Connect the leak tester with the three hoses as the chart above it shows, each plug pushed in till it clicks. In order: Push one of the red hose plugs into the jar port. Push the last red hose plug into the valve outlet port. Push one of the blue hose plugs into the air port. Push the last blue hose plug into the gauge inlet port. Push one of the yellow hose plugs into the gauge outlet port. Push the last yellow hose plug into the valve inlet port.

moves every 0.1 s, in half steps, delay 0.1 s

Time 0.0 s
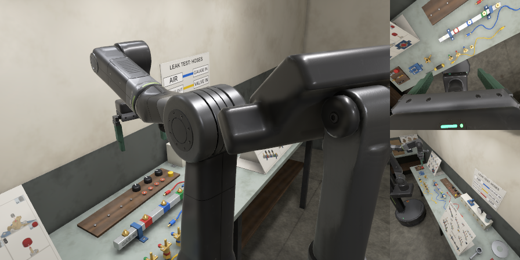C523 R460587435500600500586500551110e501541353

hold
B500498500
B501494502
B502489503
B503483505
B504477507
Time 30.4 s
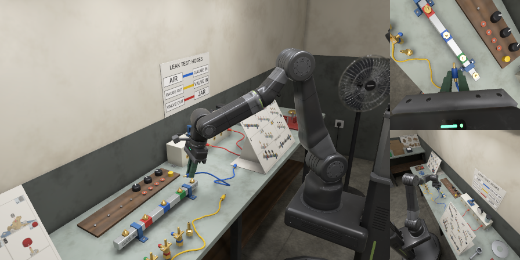C523 R491653507476597501472492596013e585548504

R559504600497550497500
R551510604498550499500
R540516607498548499500
R526526609497546500500
R513532608497542500500
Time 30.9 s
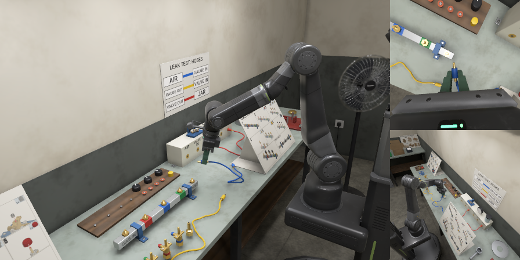C523 R503656535479598508517495598013e589547511

R499540607497538500500
R487544605497536500500
R479548603499532502500
R473548597499528502500
R470542585499524502500
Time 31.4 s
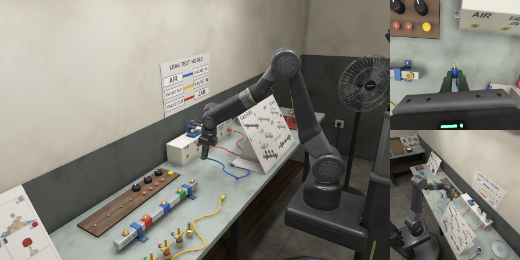C523 R501667563483598511549498587013e574554523

R469536571499518502500
R468528554500510503500
R465522541500506503500
R474514525
R487506512
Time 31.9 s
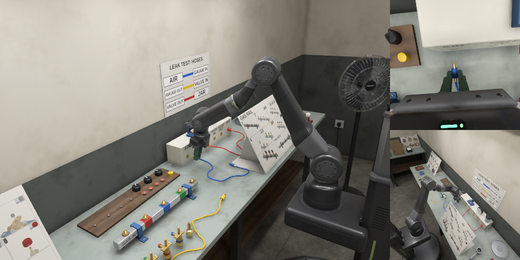C523 R492676579483598512559500580013e563562532

R496500505
hold
hold
hold
hold
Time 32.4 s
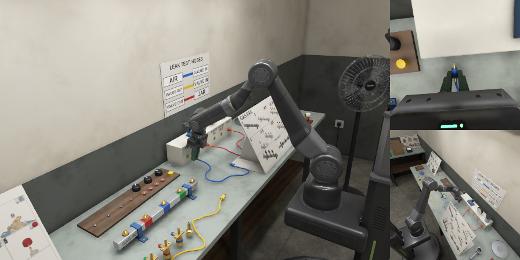C523 R491677580483598512559500581013e562563532

hold
R501498498
hold
hold
R501498498
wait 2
R496500507
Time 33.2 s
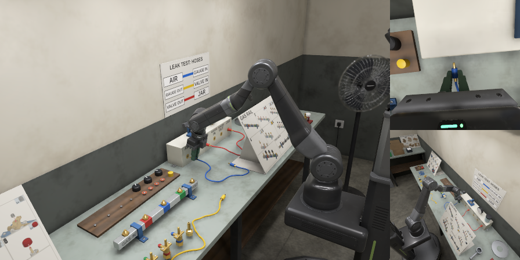C523 R491677580483598512559500581013e562563532

R490500512
R487500512
R487498512
R487498512
R484498513
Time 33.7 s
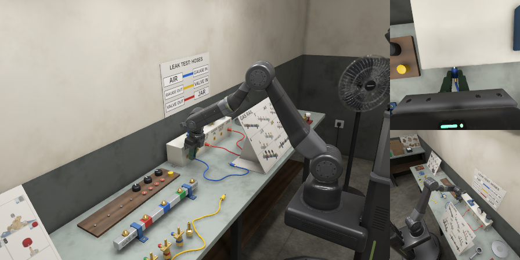C523 R487677583483598512559500581013e559565534

R479500516
R477500517
R480500514503498503500
hold
hold
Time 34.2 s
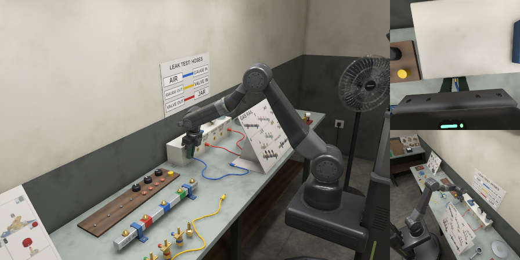C523 R485677585485598512559500581013e557568535

R496500502
R504500495
R507500495
hold
R505498497
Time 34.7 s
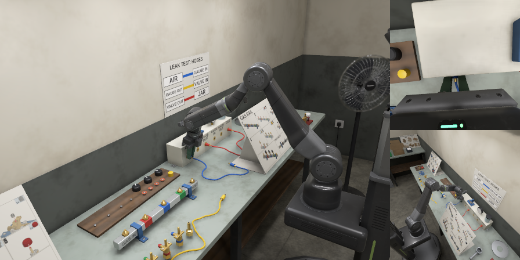C523 R485677585482598513559500581013e558566535

hold
hold
hold
R505498497500500500521
hold
hold
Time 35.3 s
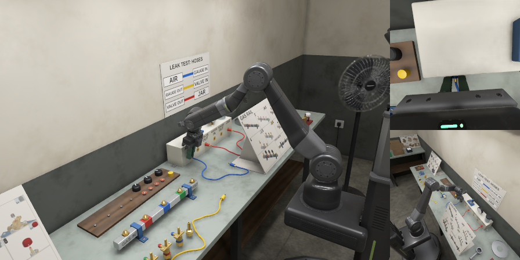C523 R485677584482598513559500581028e559566534

R503498497
R503488497
R507468495
R523454491501502498500
R547450485501506496500
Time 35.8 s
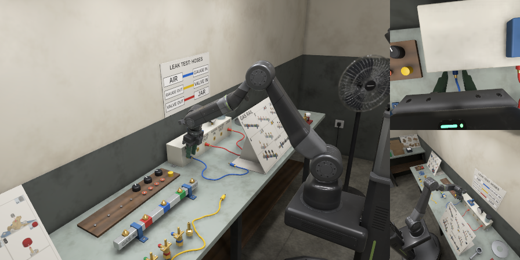C523 R488671583483598513559499581034e562563533

R572464480504510493500
R599488476506516487500
R614506476507518485500
R621512474507518485500
R620514473506518484500
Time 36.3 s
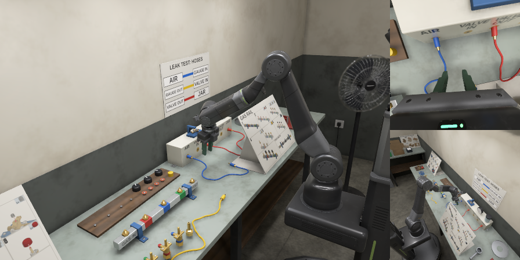C523 R513668577495598520569489571034e576553526

R615514472506518484500
R600512477504516485500
R575508482503512487500
R546506489502508491500
R522502495
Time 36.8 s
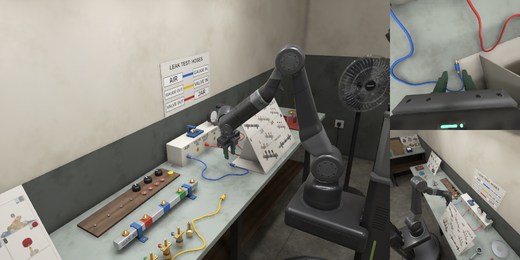C523 R536671572509597524575478562034e584549523

R508500499
hold
hold
hold
R503518503500500500495
R505536507
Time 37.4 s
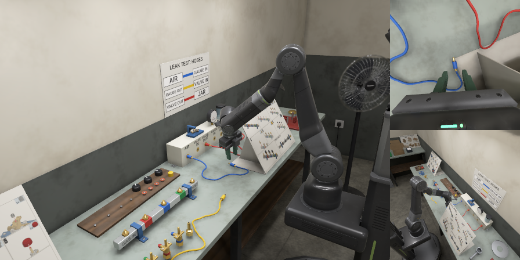C523 R537673572510597524576477561034e584550523

R504548511
R505552512
R507546511
R506536508
R503518503
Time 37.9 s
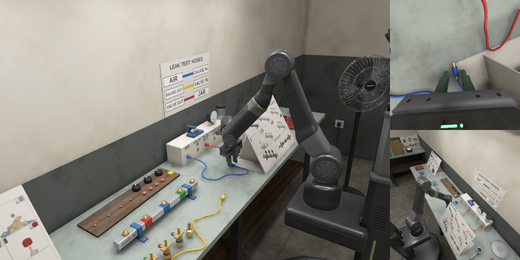C523 R538685575510597523576477561029e575554528

hold
hold
R503502500500500500471
hold
hold
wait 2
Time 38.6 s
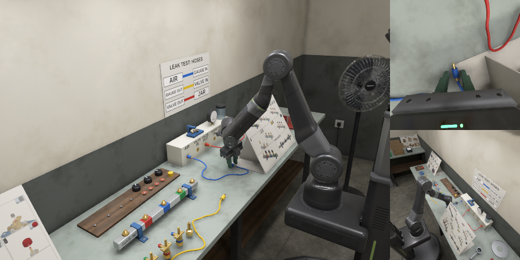C523 R538686575510597523576478561014e575555528

hold
hold
hold
R500480500
R496458505
R479440519497498503500
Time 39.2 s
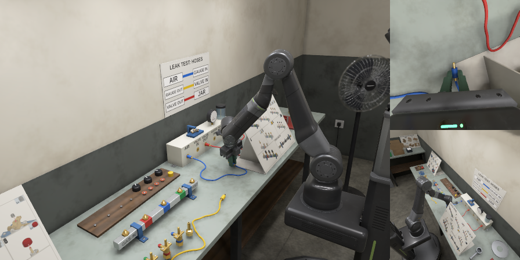C523 R538682576510597523576477562013e577553527

R462438536496494505500
R445446556493490505500
R442458572492488506500
R458468587491488508500
R484474596491486508500
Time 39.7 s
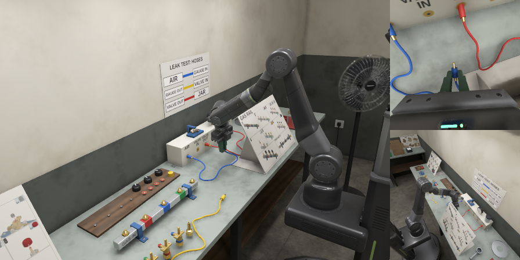C523 R525669592503598517571486569013e578554534

R513480600491486508500
R529486598492488506500
R538496598492488506500
R537510592492488506500
R527528580493490505500
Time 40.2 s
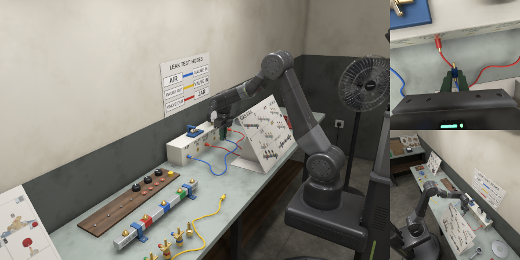C523 R531667618495600508563497578013e579559549

R511540564495492503500
R490540549497494503500
R475528536
R476516522
R487506510
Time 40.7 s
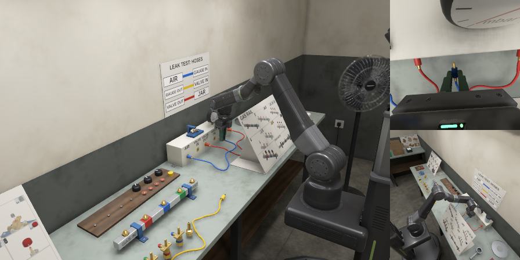C523 R529676631493600505559500581013e574568561

R496500502500500500500
R498500499
hold
hold
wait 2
R497496503
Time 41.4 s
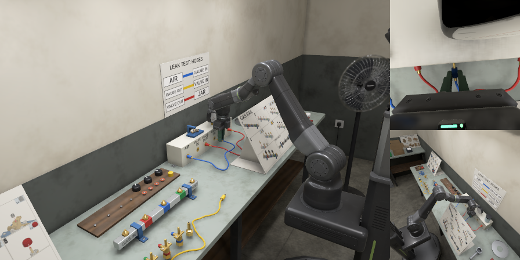C523 R528677632493600505559500581013e573569561

R492496509
R490498512
R488498511
R484498510
R484498510
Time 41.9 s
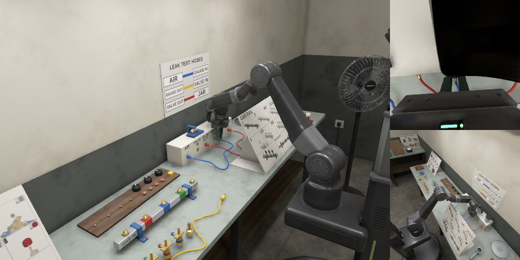C523 R525676634494600504559500581013e571571563

R479496516
R477496515
R481496513
hold
hold
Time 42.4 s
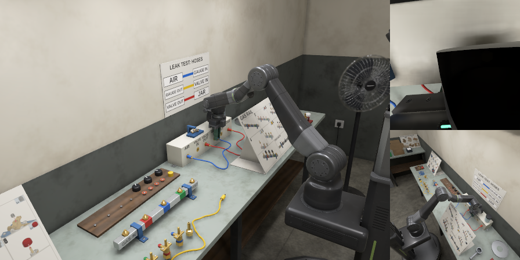C523 R523676636495600503559500581013e569574565

R496496502
R503496497
R505496497
R504496495
R504496495
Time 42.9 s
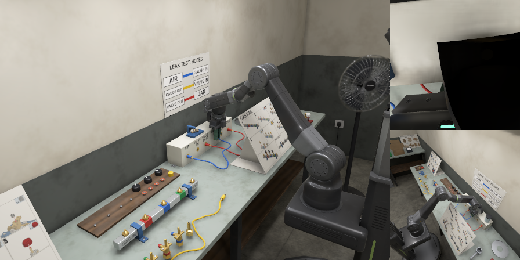C523 R523677636493600505559500581013e570573564

hold
E502500
E519500
E548500
E581500
E605500
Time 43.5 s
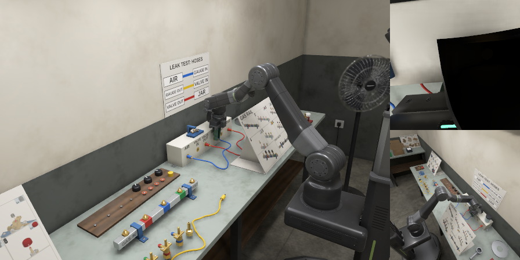C523 R523677636493600505559500581013e570572564

E610500
E594500
E561500
hold
hold
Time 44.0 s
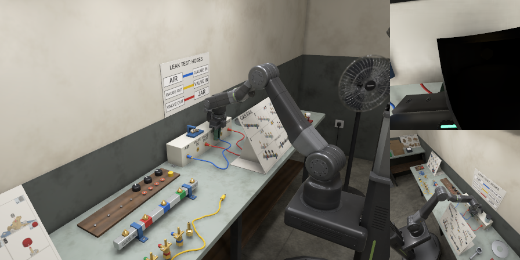C523 R523677636492600505559500581013e570572564

hold
hold
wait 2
R505496495499500498521
hold
hold
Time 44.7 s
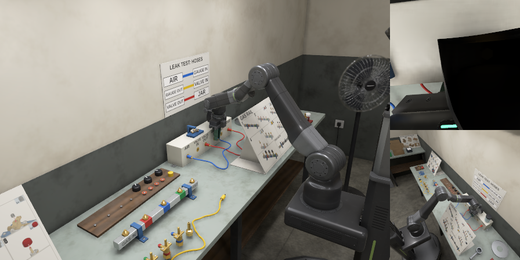C523 R523677636493600505559500581013e570572564

hold
hold
hold
R500496500
R501478498
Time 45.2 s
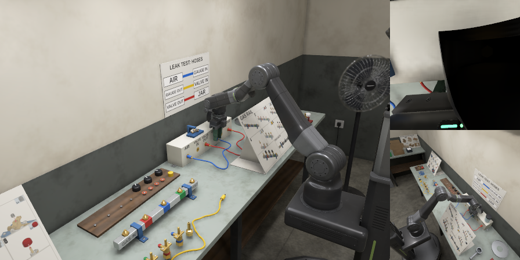C523 R523676636493600505559500581034e570572564

R504456491
R505444472500508500500
R501446448501516502500
R497464416502526501500
R494486390502534501500
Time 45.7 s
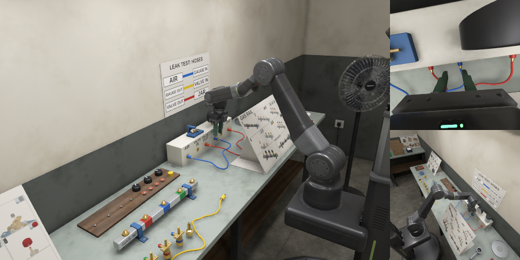C523 R524665625493600507568500573034e575563554

R493498378502538501500
R493500376503538503500
R493500376503538503500
R495500375502540501500
R495500375502540501500
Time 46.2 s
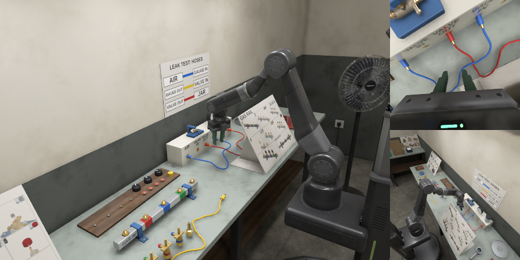C523 R522665592495599512589499545034e580553534

R493500376502540501500
R495500377502540501500
R495500377502540501500
R495500375502540501500
R495500375502540501500
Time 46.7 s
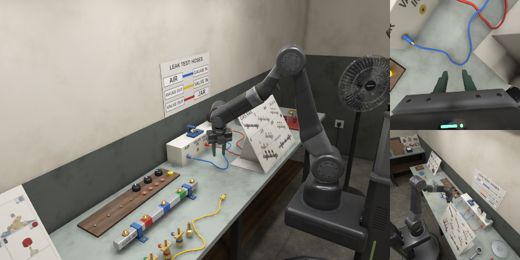C523 R520665559499599517600500509034e584549518

R495500377502540501500
R495500377502540499500
R495500375502540500500
R495502375502540499500
R496502379502540499500
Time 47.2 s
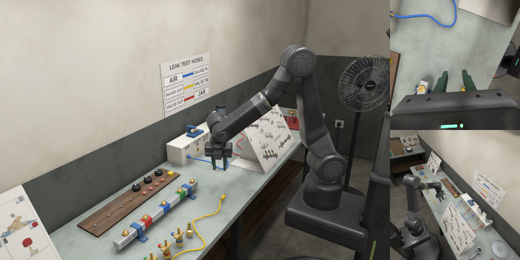C523 R518665526506598520596500473034e585548505

R495500386502538500500
R496500406500530498500
R497500433500520498500
R499500465500512500500
R501500487
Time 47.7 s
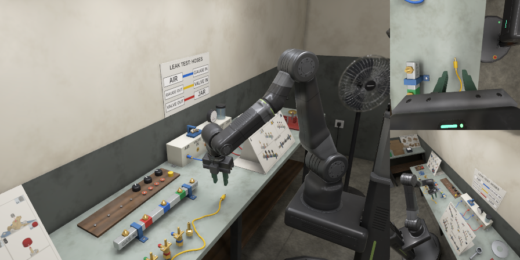C523 R517666504511597520587500451034e582550497

hold
R500498500
hold
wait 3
R501500504
hold
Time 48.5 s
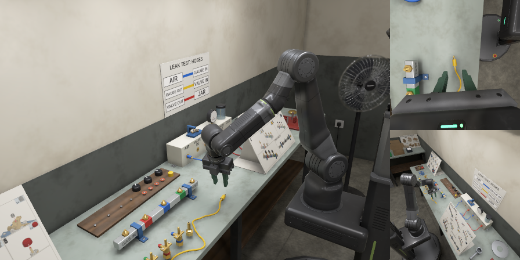C523 R517666503511597520587500450034e582550497

hold
hold
R504524507500500500495
R507552513
R508572516500498500500
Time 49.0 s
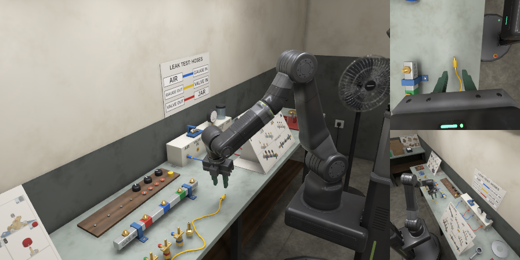C523 R518671505511597520587500450034e579551496

R508576516
R508566514498498500500
R507548511
R506524507
hold
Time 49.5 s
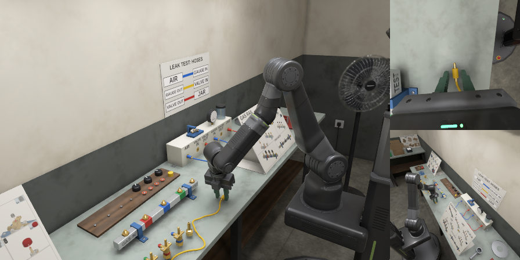C523 R519686508511597519588500452029e569556495

R502500501
R502500501500500500471
hold
hold
hold
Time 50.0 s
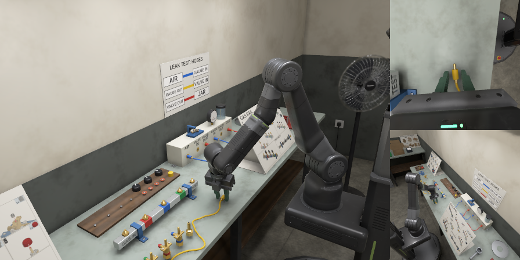C523 R519687508511597519588500452019e569556495

hold
hold
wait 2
R511484503500502500500
R525474508500506500500
R545476513500510500500
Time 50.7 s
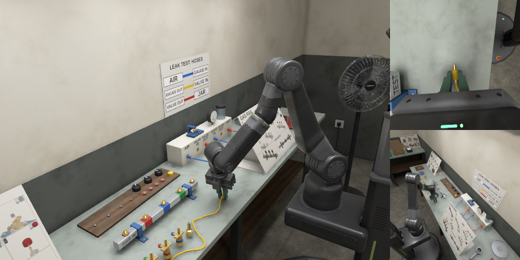C523 R522684509512597519587500450013e572555496

R558484518500514500500
R564482523500512500500
R563478527500510500500
R559472530
R557466535500504500500
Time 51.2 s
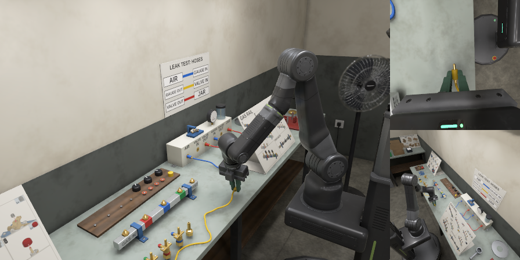C523 R537678515513598518581500442013e586548501

R556456539500500500500
R553450544500496500500
R549446547502494500500
R544446551502490500500
R535446557500484498500
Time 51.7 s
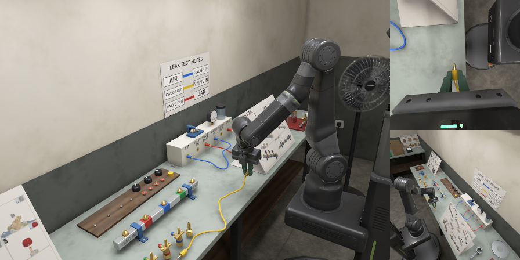C523 R550665527512598519584500445013e608542507

R521446565500478498500
R493450576502468500500
R468458585502456500500
R442470587502448499500
R427482587502446500500
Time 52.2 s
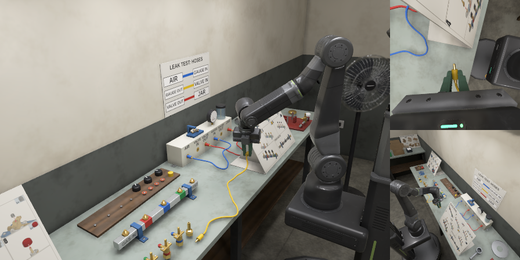C523 R547653547506598521597500476013e613542510

R424494588502444500500
R426502591502444500500
R433510592502448500500
R441518590500452500500
R449524592500454500500
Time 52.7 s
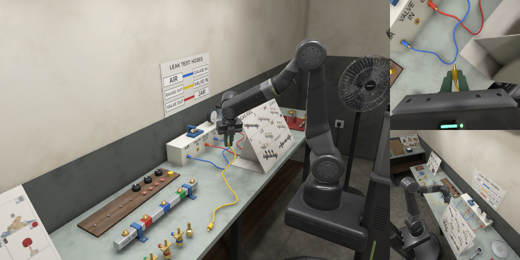C523 R529655571496598521597499524013e596545518

R459526595502456500500
R473528602502458500500
R488526606500460500500
R507520606500464500500
R522514600500468500500
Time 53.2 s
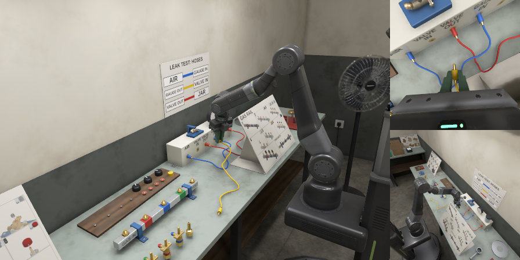C523 R523661598489598518581498558013e584552534

R535510596500472502500
R546508598501476502500
R552508598500478502500
R556510595500478500500
R557516593500480500500
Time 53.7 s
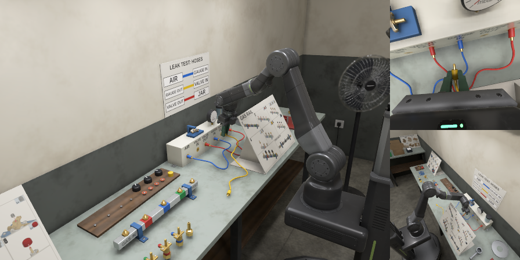C523 R535664625484598514566500575013e585557549

R554524589500484502500
R542538574500490502500
R525548558502494500500
R497544546502498500500
R477532537
